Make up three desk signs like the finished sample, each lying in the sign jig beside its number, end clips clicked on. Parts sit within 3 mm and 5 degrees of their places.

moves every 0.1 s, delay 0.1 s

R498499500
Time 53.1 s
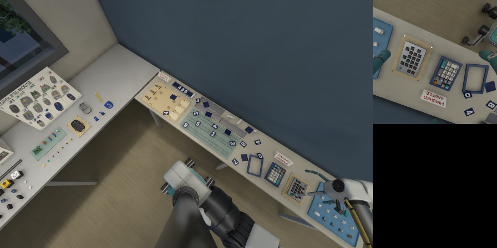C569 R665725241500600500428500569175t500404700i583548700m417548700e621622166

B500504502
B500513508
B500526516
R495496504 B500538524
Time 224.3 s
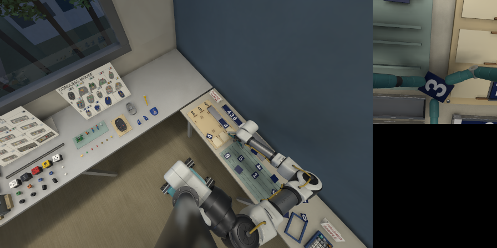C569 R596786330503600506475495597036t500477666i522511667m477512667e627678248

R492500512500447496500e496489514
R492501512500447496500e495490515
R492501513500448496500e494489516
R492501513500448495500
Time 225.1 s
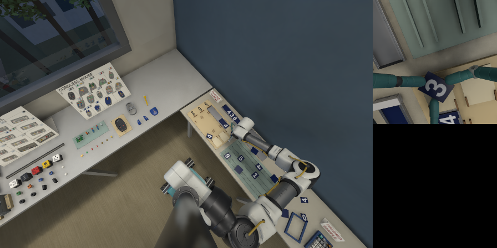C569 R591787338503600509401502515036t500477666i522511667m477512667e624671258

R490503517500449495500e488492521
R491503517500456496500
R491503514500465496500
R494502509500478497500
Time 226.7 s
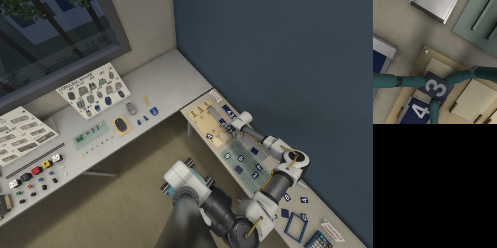C569 R587791345496600504418499442036t500477666i522512667m477512667e617670268

R499501499505500493500i499500500m501499500
Rt500499500i501500500m499500500
Rt500498500i501501500
R499500500501500499500t500497500i502501500m498501499
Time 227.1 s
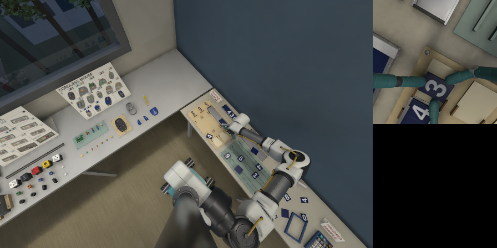C569 R588791346502600508418507443037t500477666i522511666m477512667e617670268

Rt500497500i503502501m497502500
Ri504502501m498501500
Rt500499500
hold
R499497500i503502502
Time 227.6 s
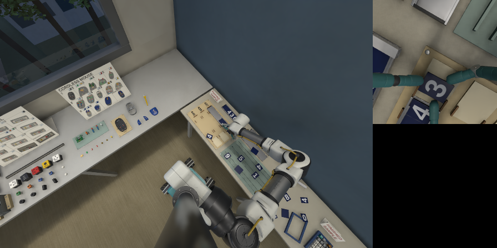C569 R588791346503600509418508443043t500474666i525513666m474513667e617670268

R499495500
R500494500503500501500i503502502
R502494500505500503500
R504495501508500504500t500498501i499500500m500501500e513499483
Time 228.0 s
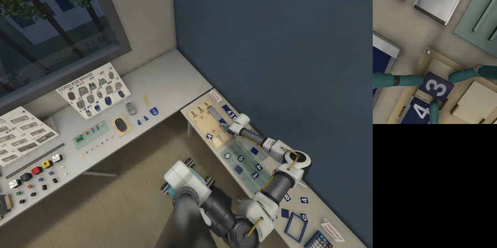C569 R588790345502599510418508443045t500474666i527515668m474513667e618669267

R503497502508500504500
R498499507506499503500t500498501i498500500
R490500512
R486500516
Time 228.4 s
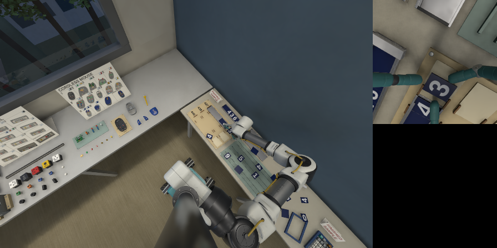C569 R588790347498598518418509443046t500471667i526515668m474514667e621669263

R485499516501500500500
R489499512
hold
hold
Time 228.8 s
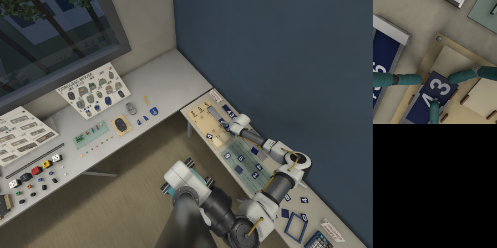C569 R585790352498598519418509443046t500471667i526515668m474514667e618671266

hold
hold
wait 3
R495499507
R492498515
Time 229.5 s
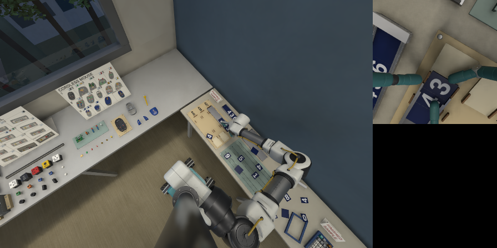C569 R584790352498598519418509443046t500471667i526515668m474514667e618671267

R487498521
R485499521
R488499515
hold
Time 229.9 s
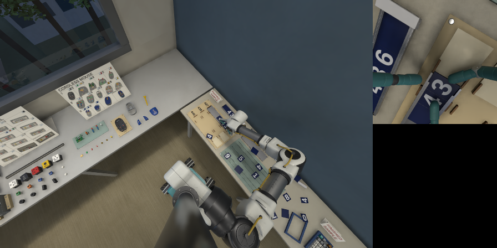C569 R581790358498598519418509443046t500471667i526515668m474514667e614672271

hold
hold
hold
R500497499
R501494498500501499500
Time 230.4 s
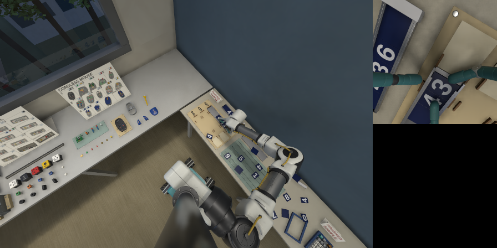C569 R580789360498598519418509443046t500471667i526515668m474514667e613672272

R501490498
R501486496
R505485485499503500500e512486489
R511484469499506501500e522484477
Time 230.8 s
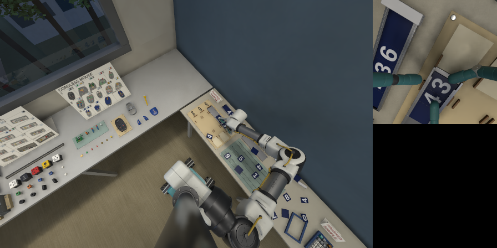C569 R581787359499598519418510444046t500471667i526515668m474514667e614671271

R518486450499510502500e532485461
R524487436498514503500e538488447
R527489428498518503500e538489440
R528491424497521504500e535490436
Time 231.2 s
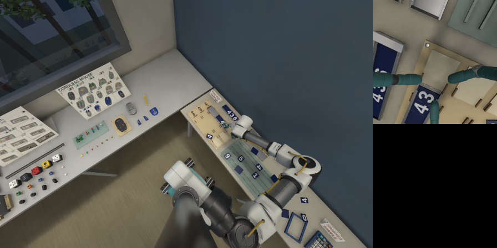C569 R587783343499598518412507454046t500471667i526515668m474514667e623666261

R528493424497523504500
R528494424497525504500
R528495424496526504500
R528496424496528504500
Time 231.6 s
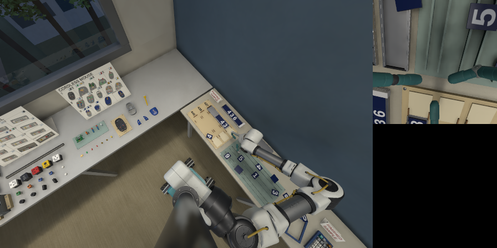C569 R598780316499599515402502481046t500471667i526515668m474514667e635663234

R528497424496529504500
R528498424496530503500
R528498424496531503500e500507416
R528499424496531503500
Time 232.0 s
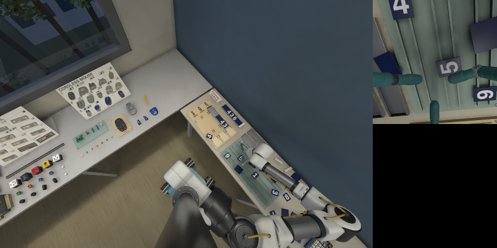C569 R606780295499599512401498510046t500471667i526515668m474514667e638664215

R529500424496531502500
R529501424496531502500
R528502424496531502500
R528503424496531502500
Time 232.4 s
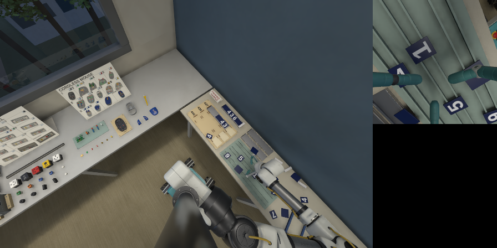C569 R616780270500600509410496544046t500471667i526515668m474514667e635665189

R528504424497530501500
R529504424497529501500
R528505424497528500500
R529506424497527500500
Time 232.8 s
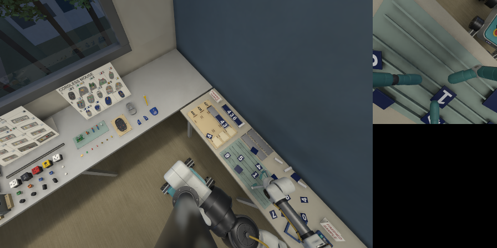C569 R625782246500600505430496571046t500471667i526515668m474514667e627663166

R528507425497525500500
R529508424497524500500
R528509424497521500500
R528511426498519500500
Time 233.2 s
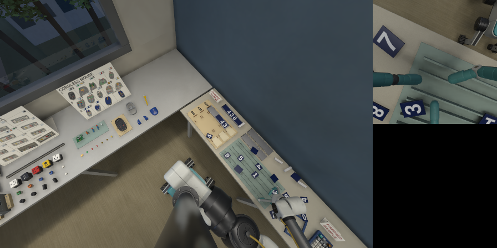C569 R635785222501600502452498588046t500471667i526515668m474514667e616659149

R523512437498515500500
R518511451499511499500
R510508470
R505503485499503499500
